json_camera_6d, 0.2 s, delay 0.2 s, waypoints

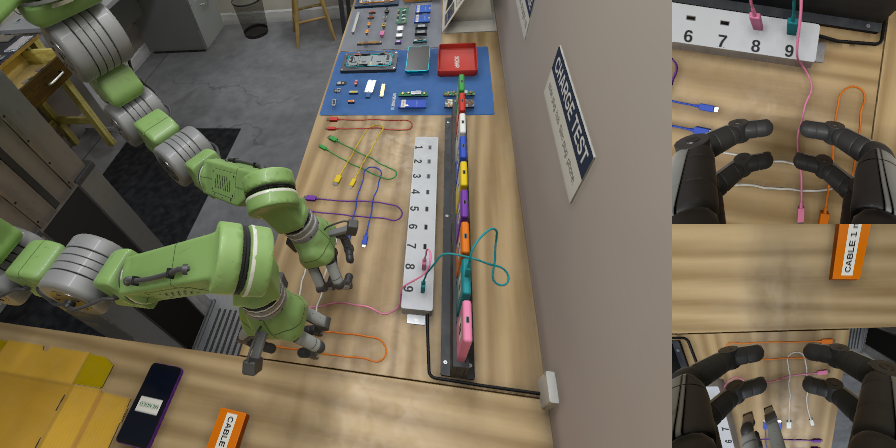R -73 192 630, 14 61 78, -97 -6 22, 35, tips 18 -26 131, 18 26 130, -18 26 130, -18 -26 130. L 15 95 772, 46 56 69, -6 79 -61, 24, tips 18 22 131, 18 -18 131, -18 -18 131, -18 18 131. Base. Camera 756, -14 -61 -78
{"right": {"position": [-0.073, 0.192, 0.630], "rotation": [-0.181, 0.793, -0.582, -0.974, -0.063, 0.217], "gripper": 0.035, "thumb": [0.018, -0.026, 0.131], "index": [0.018, 0.026, 0.130], "middle": [-0.018, 0.026, 0.130], "ring": [-0.018, -0.026, 0.130]}, "left": {"position": [0.015, 0.095, 0.772], "rotation": [0.886, -0.237, -0.399, -0.062, 0.792, -0.607], "gripper": 0.024, "thumb": [0.018, 0.022, 0.131], "index": [0.018, -0.018, 0.131], "middle": [-0.018, -0.018, 0.131], "ring": [-0.018, 0.018, 0.131]}, "base": [0.000, 0.000, 0.000]}

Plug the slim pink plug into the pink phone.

{"right": {"position": [-0.073, 0.192, 0.630], "rotation": [-0.180, 0.794, -0.581, -0.974, -0.063, 0.216], "gripper": 0.035, "thumb": [0.018, -0.026, 0.131], "index": [0.018, 0.026, 0.131], "middle": [-0.018, 0.026, 0.130], "ring": [-0.018, -0.026, 0.130]}, "left": {"position": [0.007, 0.104, 0.773], "rotation": [0.924, -0.198, -0.328, -0.043, 0.797, -0.603], "gripper": 0.018, "thumb": [0.018, 0.020, 0.130], "index": [0.018, -0.016, 0.131], "middle": [-0.018, -0.016, 0.131], "ring": [-0.018, 0.016, 0.131]}, "base": [0.001, 0.000, -0.001]}
